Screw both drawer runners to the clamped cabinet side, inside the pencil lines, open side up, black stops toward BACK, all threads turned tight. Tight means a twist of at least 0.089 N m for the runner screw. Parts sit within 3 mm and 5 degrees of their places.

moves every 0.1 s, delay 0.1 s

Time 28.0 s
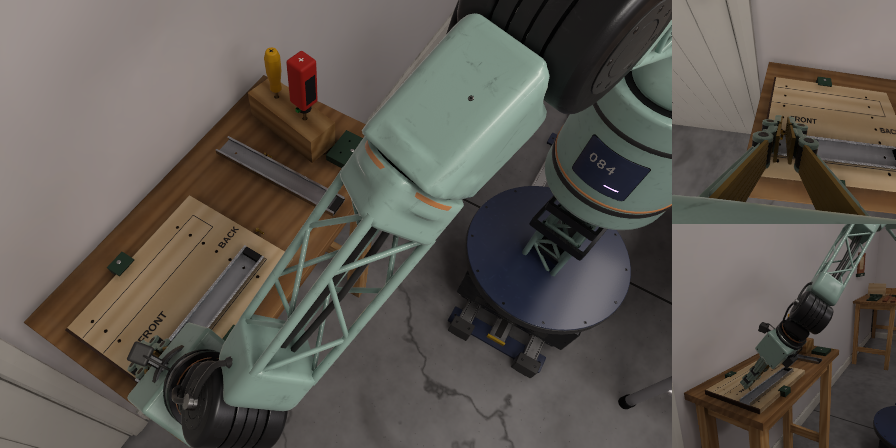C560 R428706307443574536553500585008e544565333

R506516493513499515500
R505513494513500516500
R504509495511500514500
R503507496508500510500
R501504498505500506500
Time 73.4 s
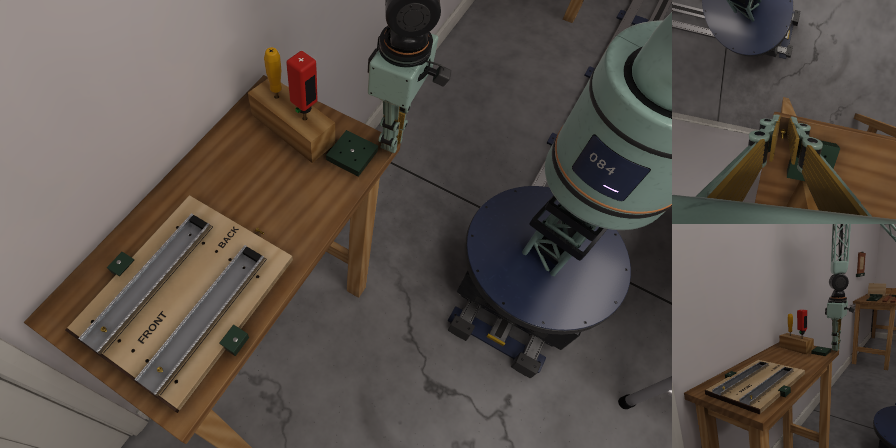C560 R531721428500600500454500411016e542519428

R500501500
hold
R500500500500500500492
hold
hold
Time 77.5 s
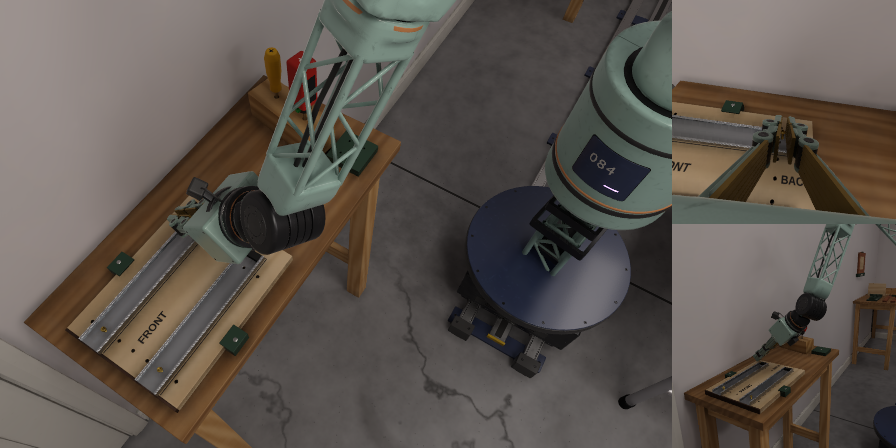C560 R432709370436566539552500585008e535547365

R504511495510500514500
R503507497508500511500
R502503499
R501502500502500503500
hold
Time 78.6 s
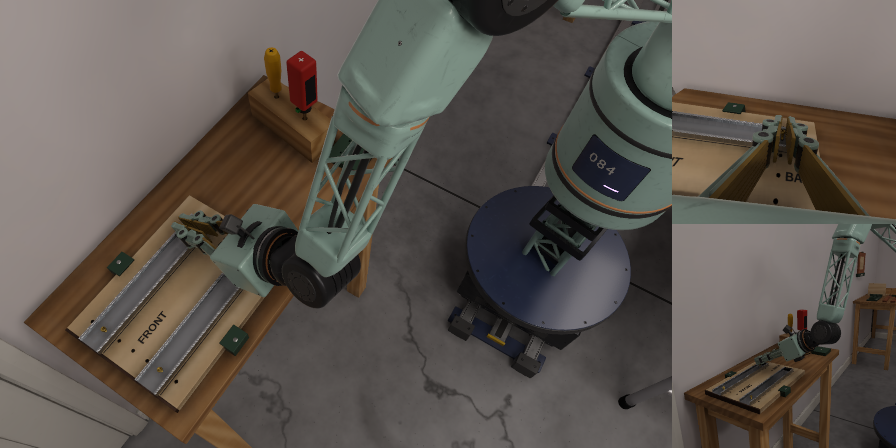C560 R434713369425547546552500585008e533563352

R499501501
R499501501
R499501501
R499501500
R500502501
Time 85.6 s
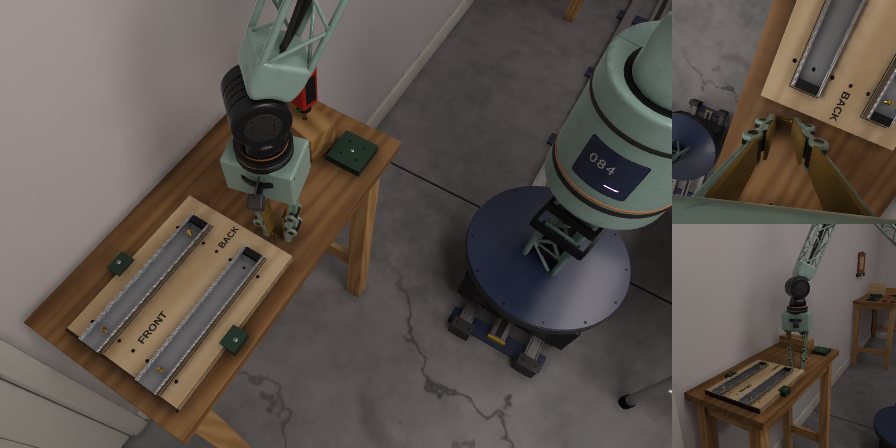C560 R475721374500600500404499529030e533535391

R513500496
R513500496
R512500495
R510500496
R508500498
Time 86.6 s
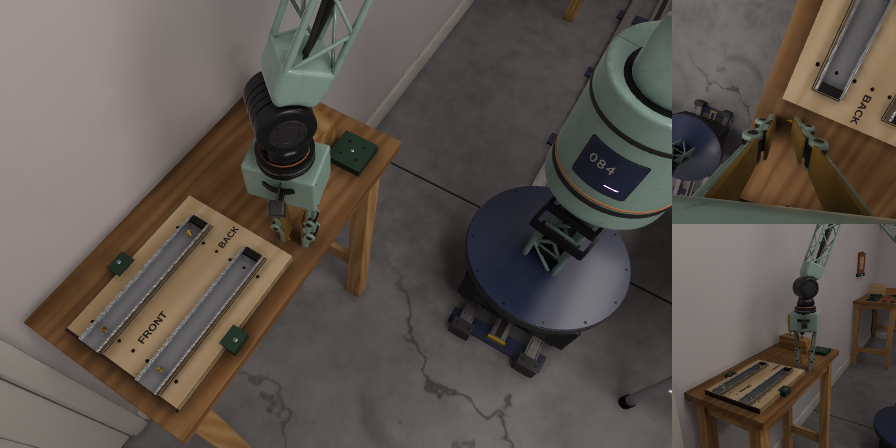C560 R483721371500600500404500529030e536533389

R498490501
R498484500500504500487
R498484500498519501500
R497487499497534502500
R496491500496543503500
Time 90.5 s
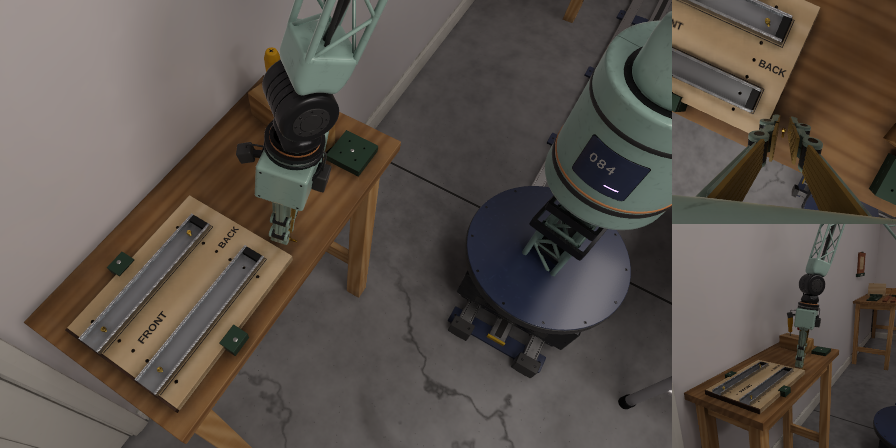C560 R477718371485599497526507596017e540528390

R500505500
R500502500
hold
R500500500500500500491
hold
hold
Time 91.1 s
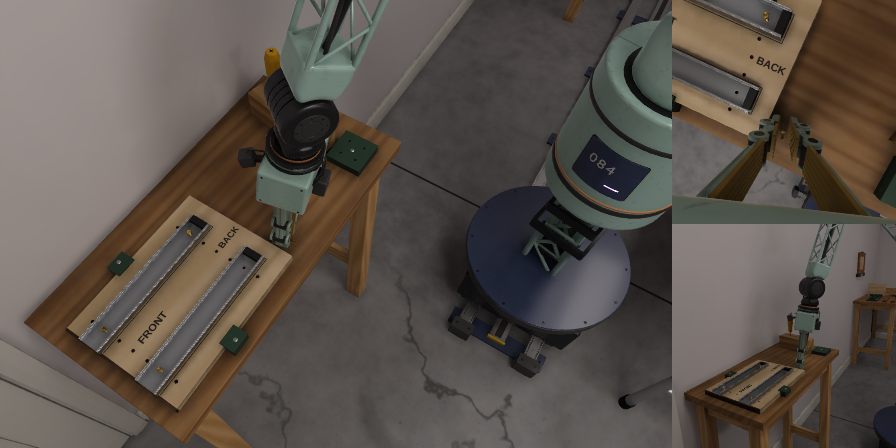C560 R477720371485599497526507596017e538530390

hold
hold
hold
R500500500500500500497
hold
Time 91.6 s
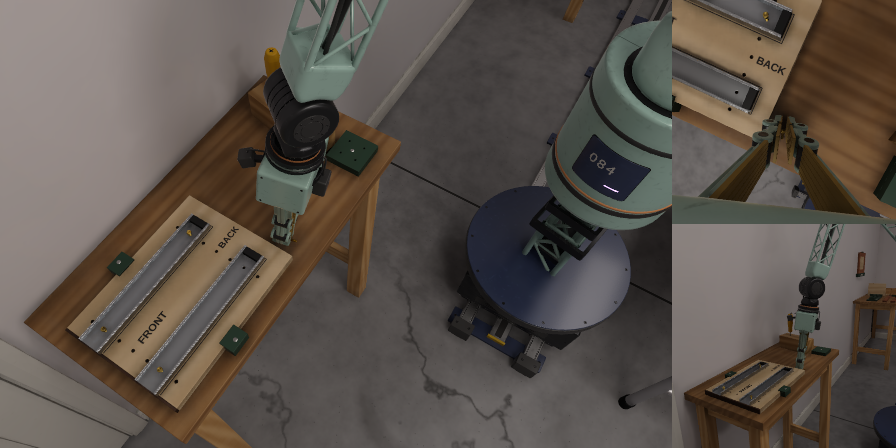C560 R477720371485599497526507596008e538530390

hold
R500498500
R500495500
R500490500
R500488500
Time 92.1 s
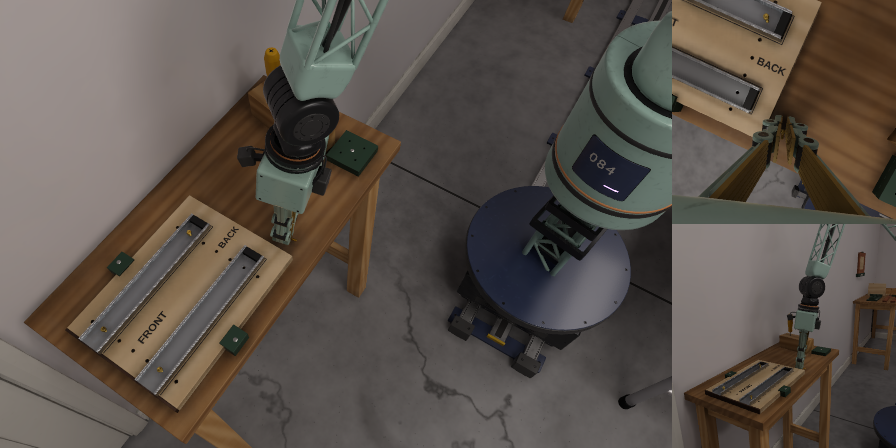C560 R477719371485599497526507596008e539530390

R499486500499501500500
R498485499498502502500
R497485497496503506500
R496487494495504510500
R493489493494505512500
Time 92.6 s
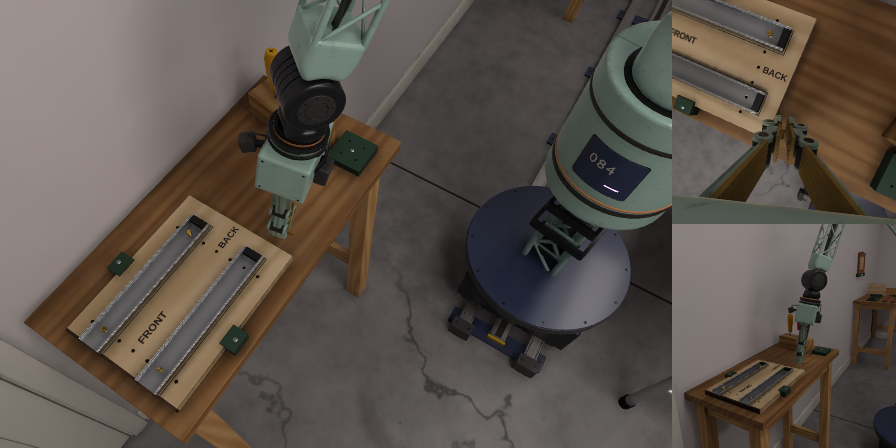C560 R476712370479598493529513595008e543524392

R490489492495506515500
R489488491497506518500
R489489490501505516500
R489490490504504512500
R488492490506505509500
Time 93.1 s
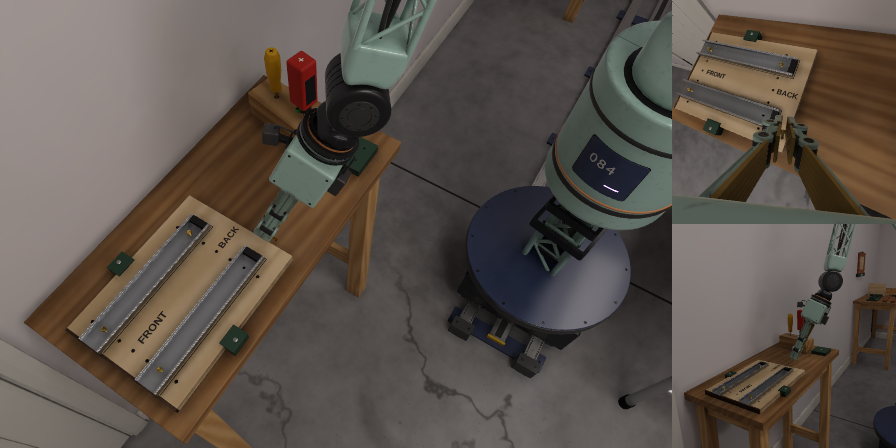C560 R471706366454589492532525591008e548520388

R487493489507505509500
R487493488509506509500
R487493489511506508500
R487494488512507507500
R487495487512508506500
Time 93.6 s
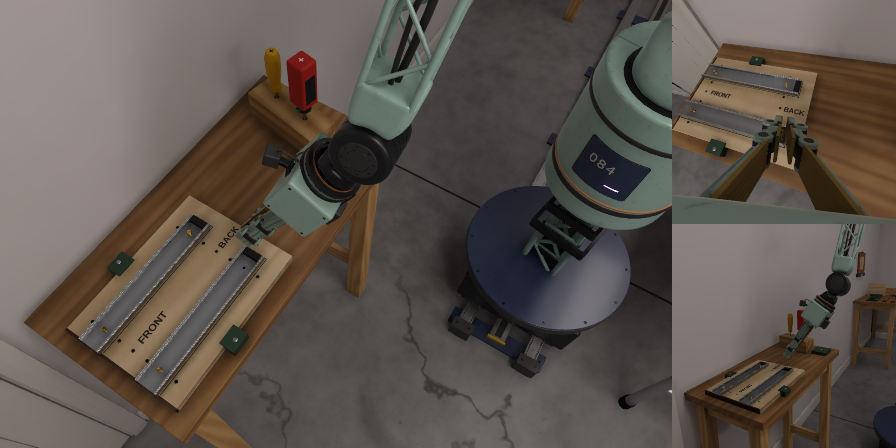C560 R464702360442581508538517591008e551523375

R486498487513509505500
R487503487513510502500
R489509489511510500500
R493513491508508500500
R497514496
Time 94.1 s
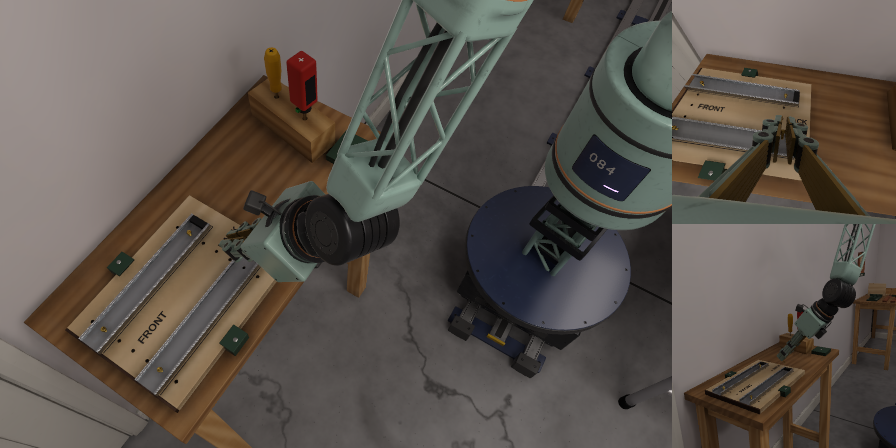C560 R458703355443576533552501586008e551532358

R499510498
hold
hold
hold
R500500500
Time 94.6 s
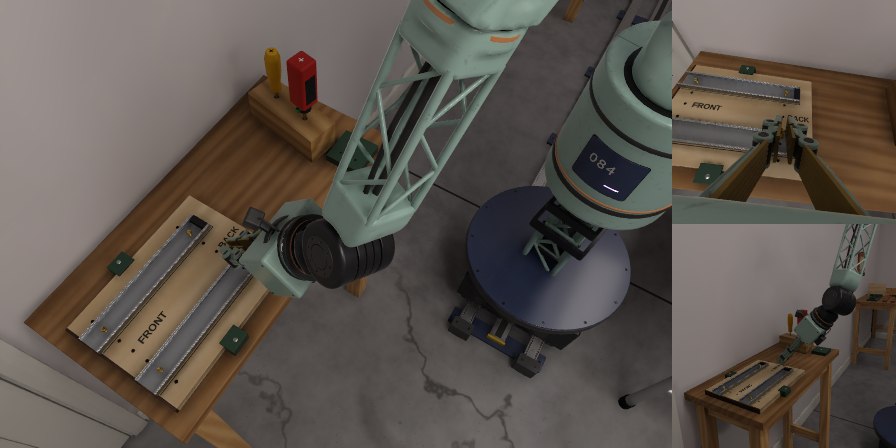C560 R458706354443574536553500585007e549538354

hold
R500501500501500502500
R502505499504500507500
R504508497507500511500
R505509495509500514500
R505509496509500515500
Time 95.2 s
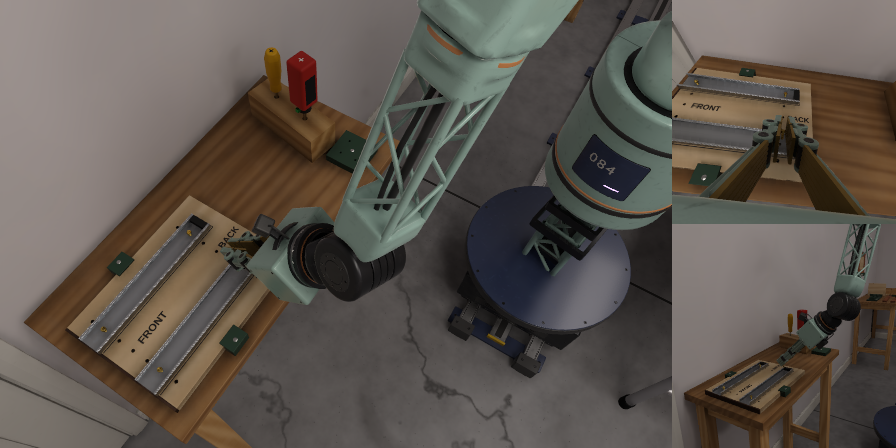C560 R459708354438568539553500585007e549542349

R505510495509500516500
R504509496509500515500
R504507496508500513500
R503504498506500509500
R502502499503500505500
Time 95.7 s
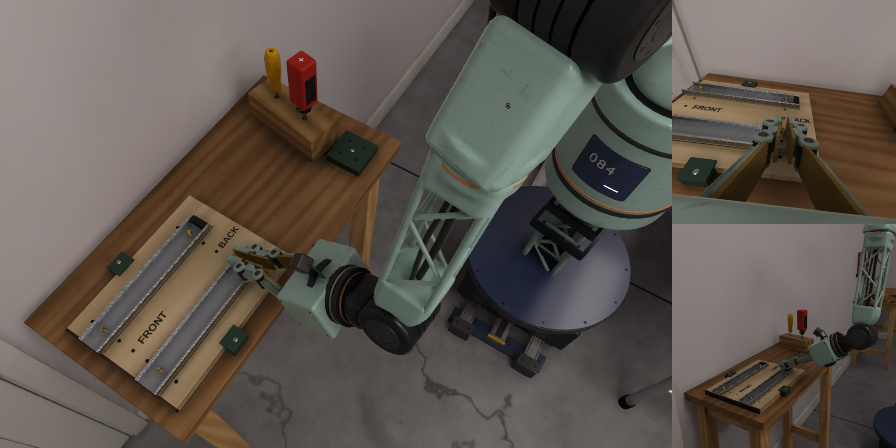C560 R461712352424546546553502585007e548559333

hold
hold
hold
hold
R500502500
R500503500
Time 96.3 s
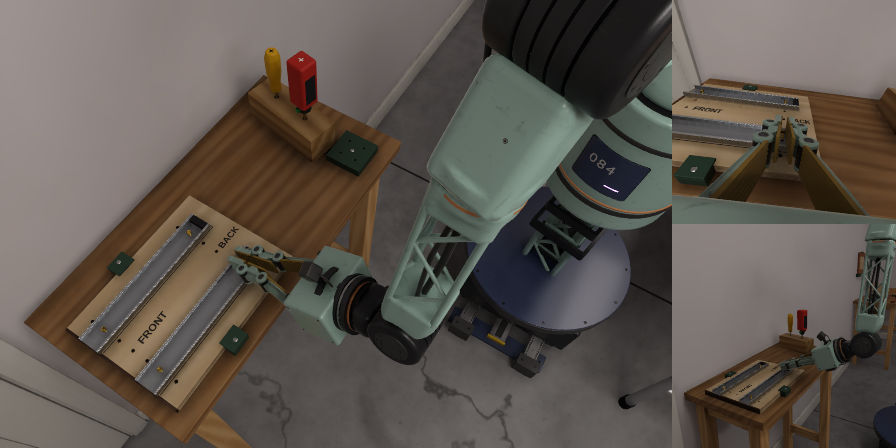C560 R461713352422541547553502585007e548563330

R499503500
hold
R499501501
R499501501
R499502501
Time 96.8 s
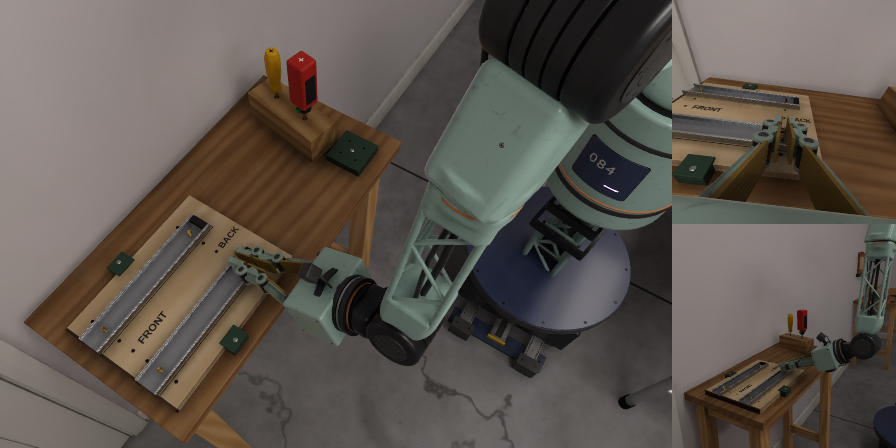C560 R461714352422541547553502585007e548564330

hold
R499502501
R499503501
hold
hold
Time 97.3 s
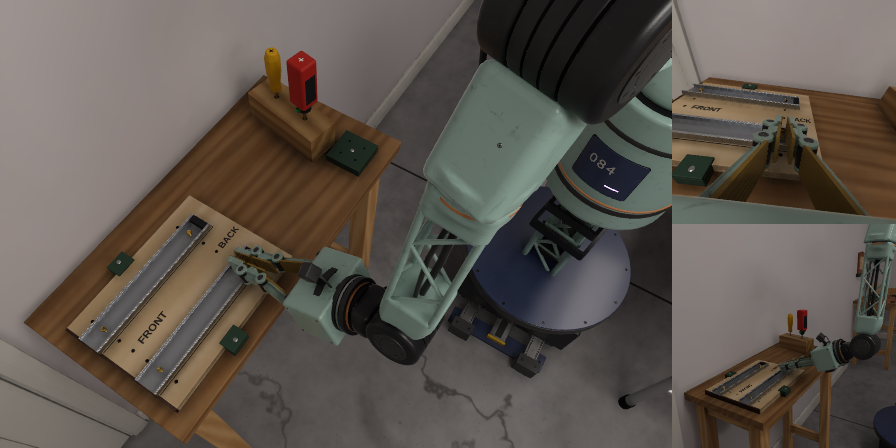C560 R461714352422541547553502585007e547565330

hold
R501501499
R502502498
R503501498
R503501498
R504501497499500499500
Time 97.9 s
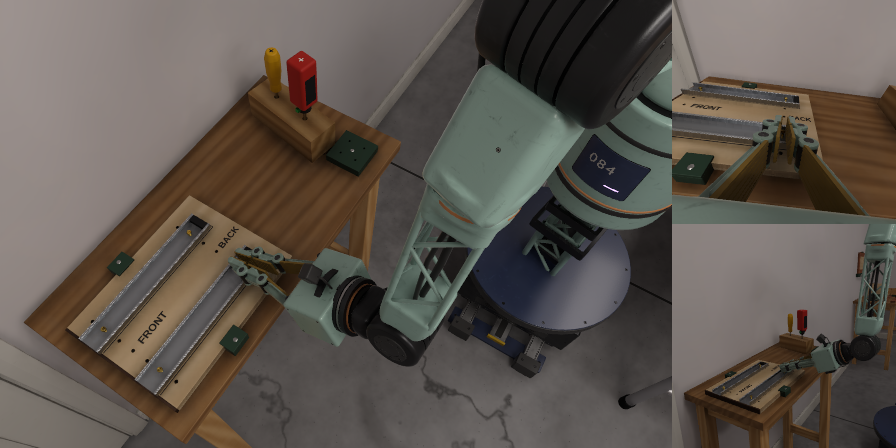C560 R461715352422541547553502585007e547565330

R504501497
hold
hold
hold
hold
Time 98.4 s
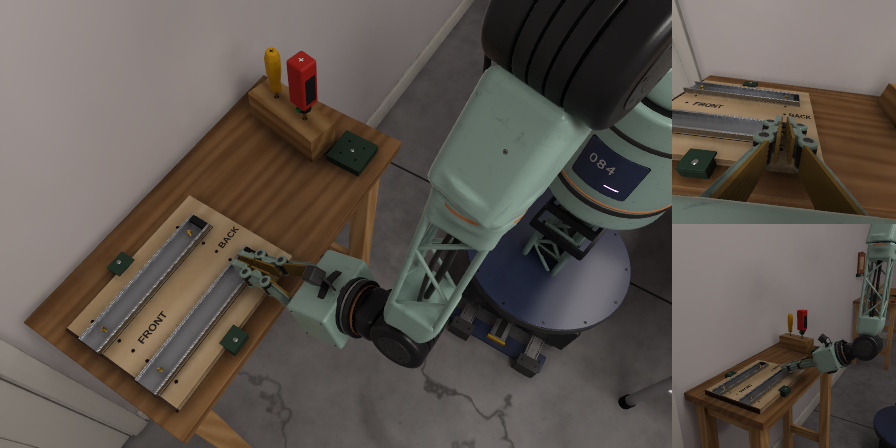C560 R462715351422542547553502585006e548565329

R500500500500500500508
hold
hold
hold
hold
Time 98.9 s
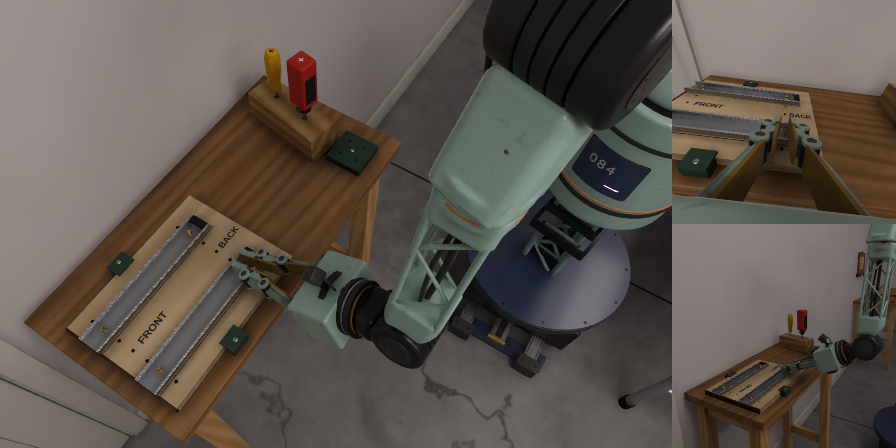C560 R463715351422542547553502585015e548565329

hold
hold
hold
R500500499
hold
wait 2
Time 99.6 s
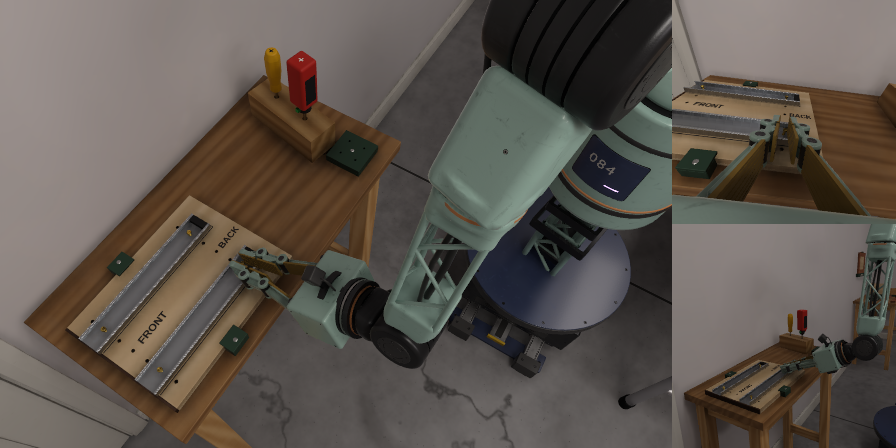C560 R462715351422542547553502585014e548565329

R503492498
R506483497500500500540
R510468501500500500540
R511458508500500500540
R512447516499500500540
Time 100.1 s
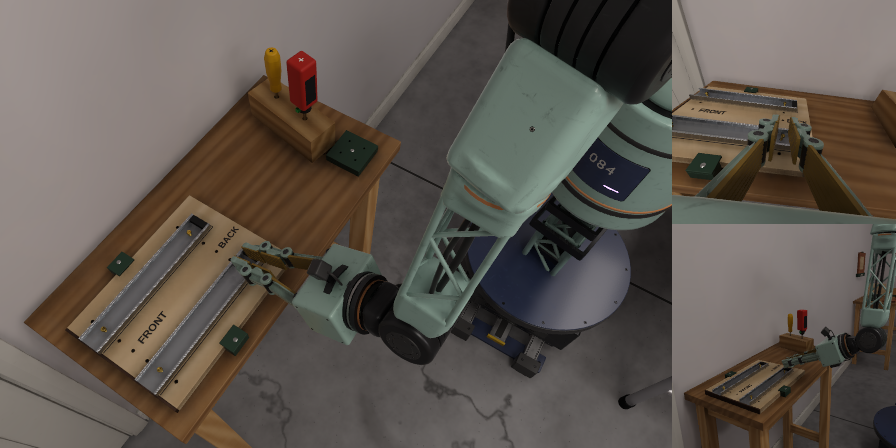C560 R465706351422541547552502585025e552559330

R511445522497500499532
R508455523491499496500
R505467520485497494500
R504475518482495493500
R504476518480495493500
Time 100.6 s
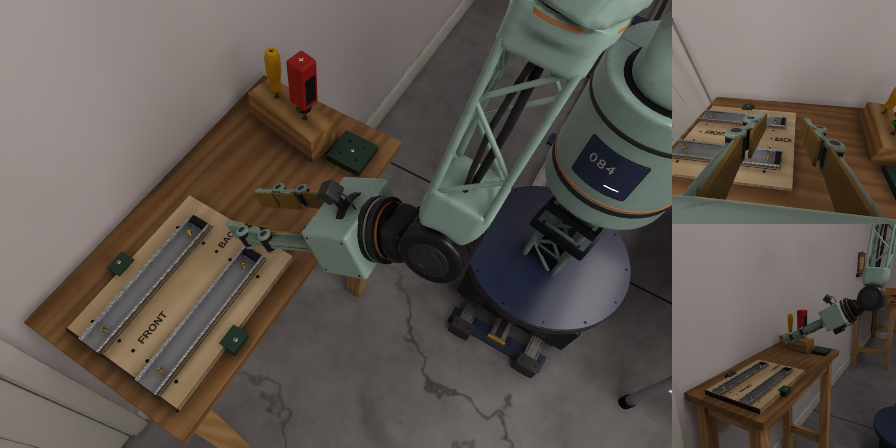C560 R470684360423552536549513586064e561530348

R505475519479496491500
R505475521478497490500
R506474524479498489500
R507474527480498488500
R507474529481498487500
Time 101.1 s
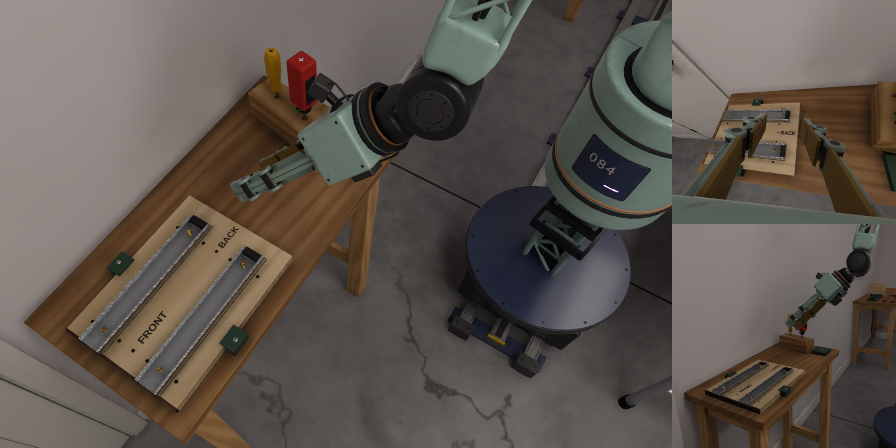C560 R472671371430571510548535581064e571504380

R507475533483499485500
R507476534485499484500
R508478536487499481500
R508481538490499479500
R507485537494498480500
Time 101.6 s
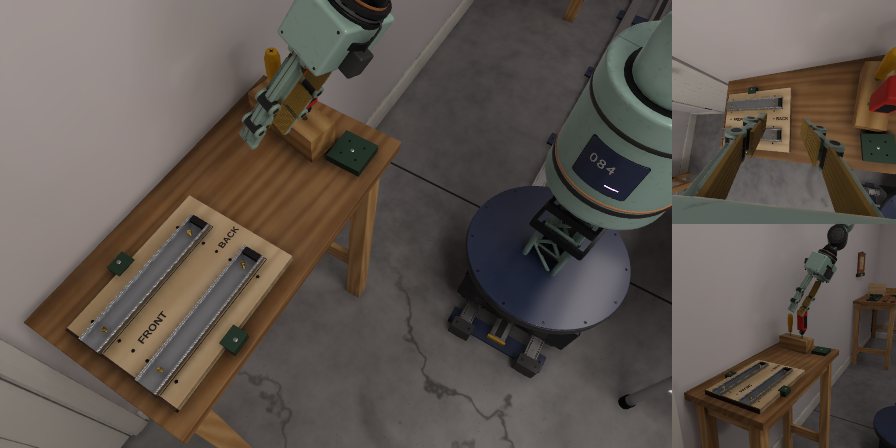C560 R476659387452587489557541571064e583490410

R508490538498498482500
R508492538501499482500
R508495542506500480500
R509499546511499477500
R510506553512499481500
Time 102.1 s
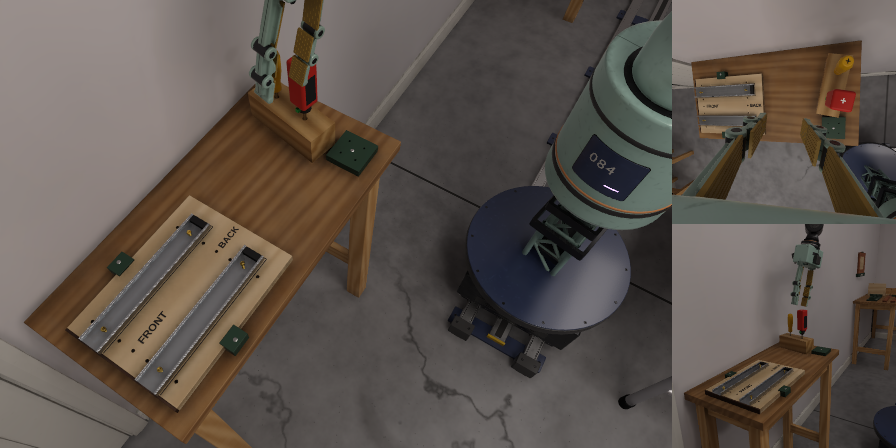C560 R481654407483598488566520573064e582490422

R510514558510500486500
R511516552507501493500
R508516539
R506510522
hold
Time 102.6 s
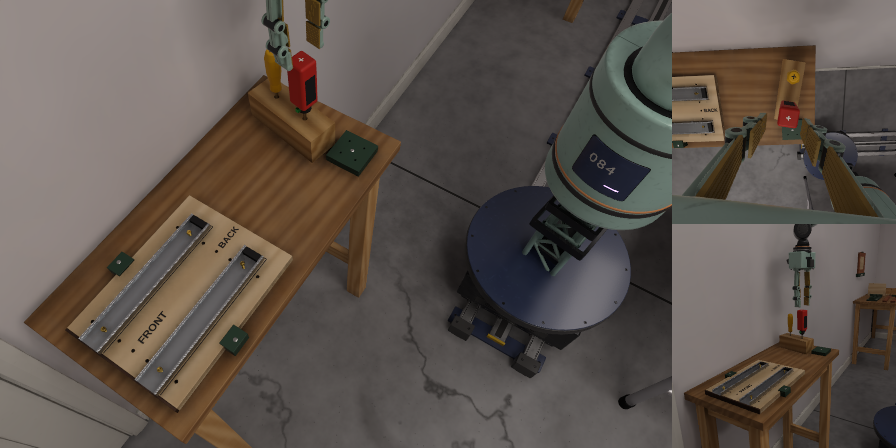C560 R486660431500600499567501574064e572495429

hold
hold
hold
hold
R500492500
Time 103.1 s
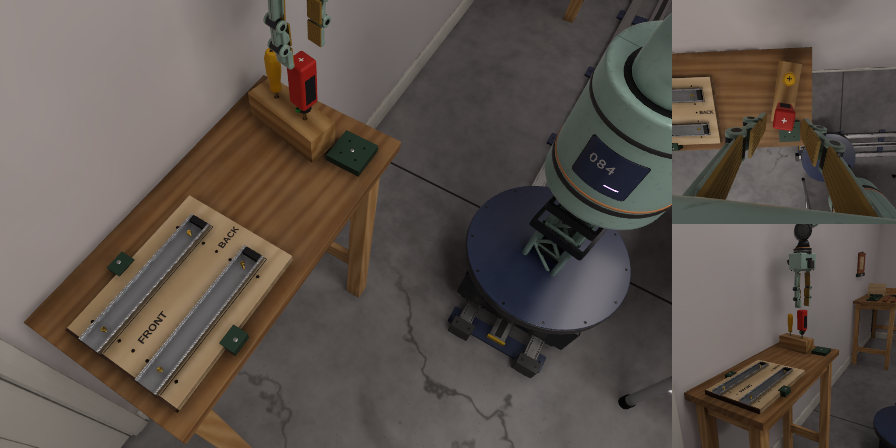C560 R486660432500600500567500574064e572495430

R499485498500500500460
R495481485502499503460
R490485470505498506460
R486496454508498509460
R483508446509497511469
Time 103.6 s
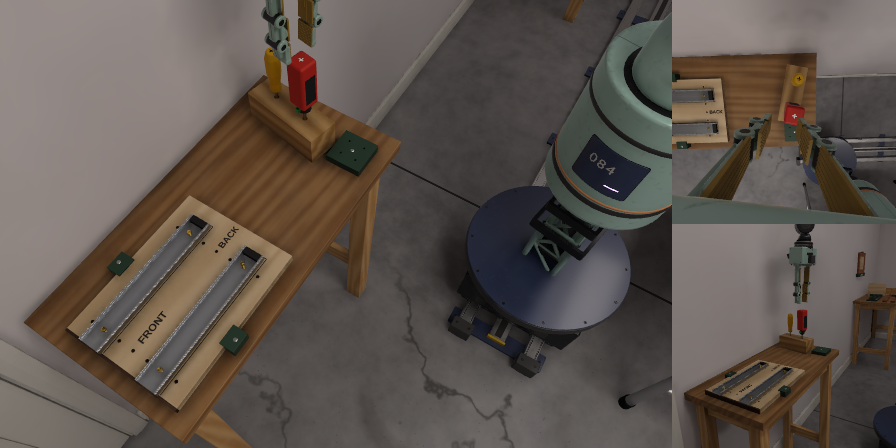C560 R483653424494600504566501575039e577492426

R481519443509497511500
R482522444508497512500
R483525448507497512500
R484527451507496512500
R484528453507496511500
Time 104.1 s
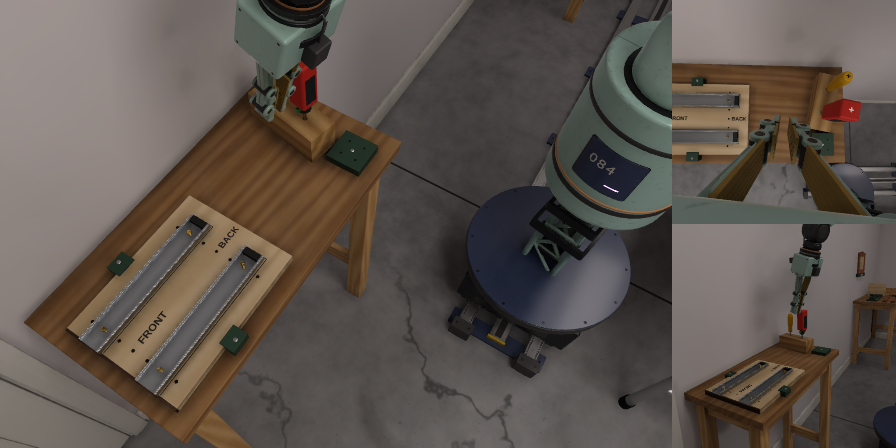C560 R474663396475595519563501578016e573496405

R485530454507497511500
R486532455507497511500
R485535455507496512500
R485537455508496512500
R485539456508496513500
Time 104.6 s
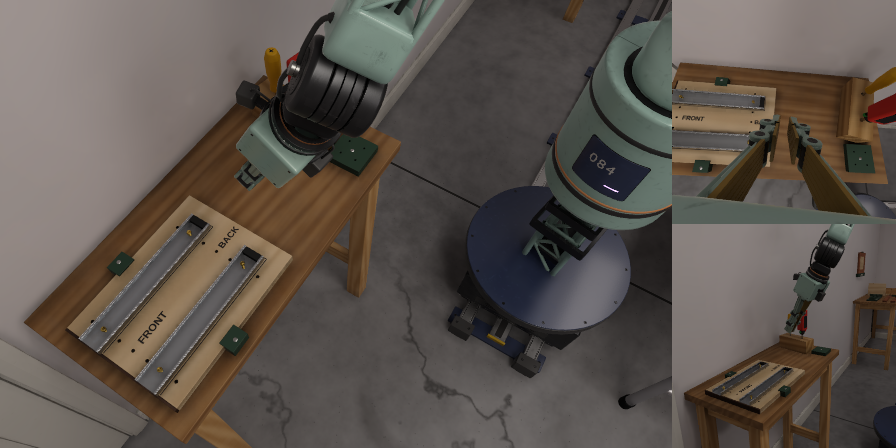C560 R467680373458586530558500581016e564509382

R486541458508496512500
R487541463507496512500
R490538472506497510500
R493533481505497508500
R496526489503498506500
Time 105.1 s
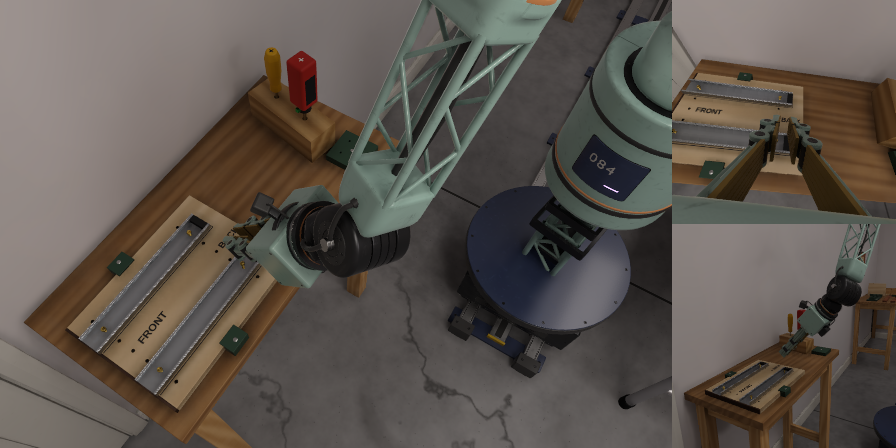C560 R461699354442572538554499584016e555531355

R498520496
R500513500
hold
R500501501
hold
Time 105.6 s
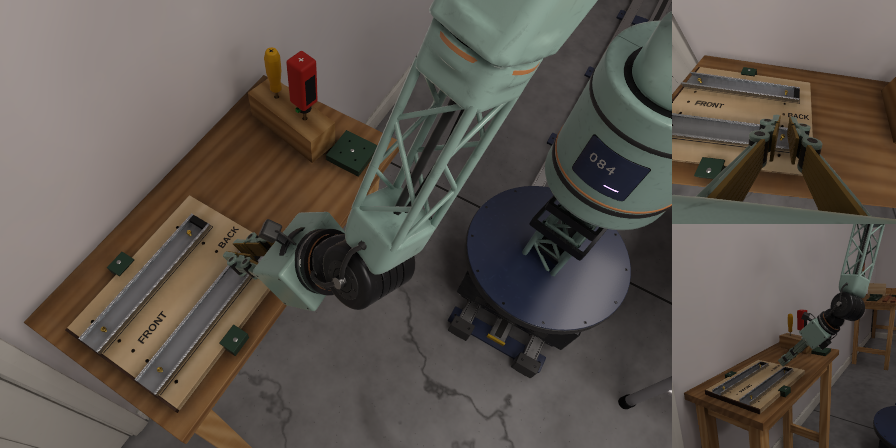C560 R461706352439569538553500585015e551540348

hold
hold
R502505499503500504500
R503509498506500509500
R504512496508500512500
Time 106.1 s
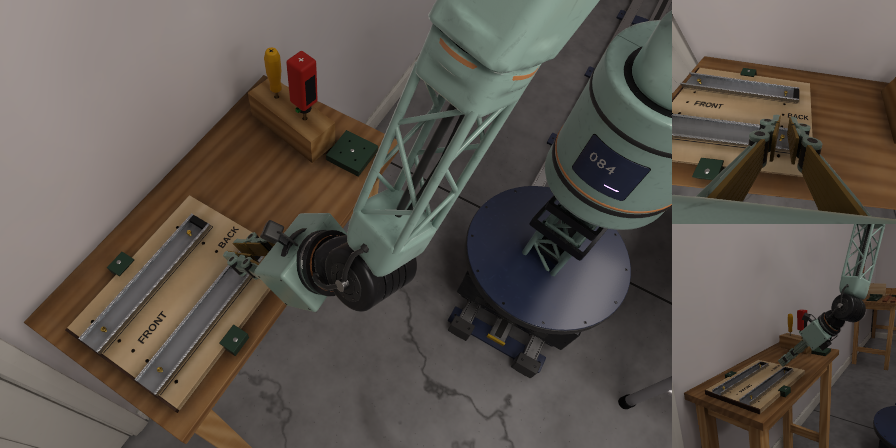C560 R461708352437567540553500585016e551541348

R503510497508500512500
R503509497506500510500
R503507497505500508500
R501503499503500505500
hold
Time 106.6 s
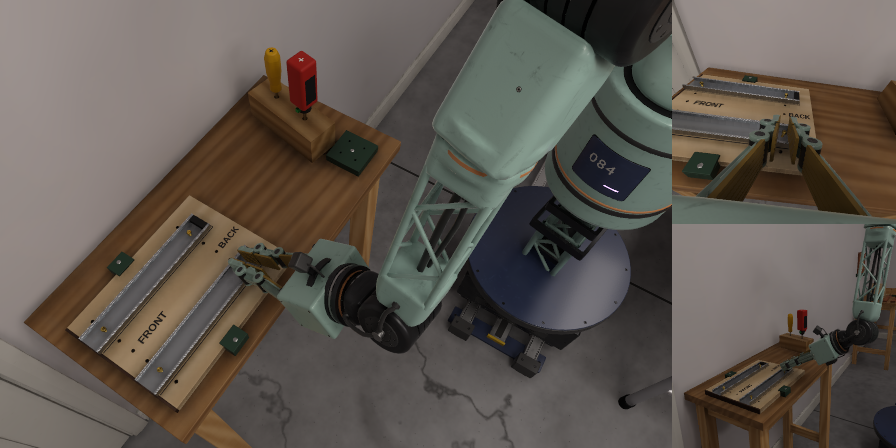C560 R463712351427551545553500585016e550555335

hold
hold
R501501500499500500500
R501501501
R501502501499500500500
